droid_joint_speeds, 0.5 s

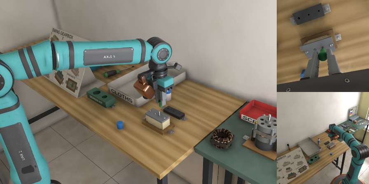R joints 21 -6 107 0 78 165, 558 -189 127, 0 0 -100, -10 -99 0, 18. Camera -139 -850 762, 57 64 -52, 71 -70 -9

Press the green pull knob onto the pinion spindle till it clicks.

[0.00, -0.01, 0.03, 0.00, -0.02, 0.00, 1.00]
